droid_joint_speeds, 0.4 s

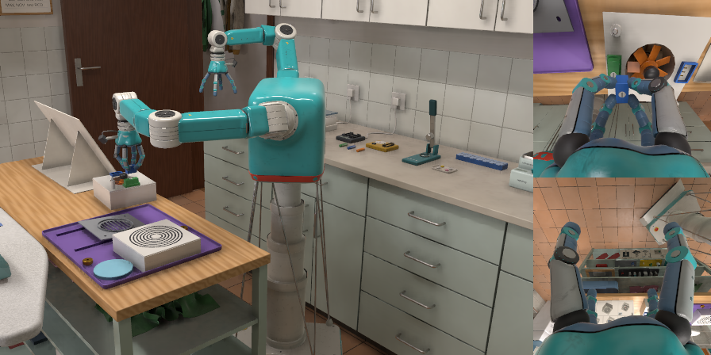R joints -1 126 15 113 -52 86 117, 326 -419 287, 0 0 -100, 0 100 0, 126, tips 0 -73 123, 72 0 123, 0 72 123, -72 0 123. L joints 80 43 -64 82 -92 96 53, 523 178 131, -2 0 -100, 100 -3 -2, 24, tips 0 18 123, 19 0 123, 0 -19 123, -19 0 123. Torso joints 454. Base. Camera -89 1948 710, 8 -94 -32, -100 -9 1

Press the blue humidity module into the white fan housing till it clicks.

[0.00, 0.00, 0.00, 0.00, 0.00, 0.00, 0.00, 0.00, 0.000, 0.000, 0.000, 0.000, 0.000, 0.000, 0.000, 0.000, 0.000, 0.000, 0.000, 0.000, 0.33, -0.78, -0.11, -1.34, -0.08, -0.07, -0.58, 0.93, 0.000, 0.000, 0.000, 0.000, 0.000, 0.000, 0.000, 0.000, 0.000, 0.000, 0.000, 0.000, 0.000, 0.000, 0.000, 0.000]
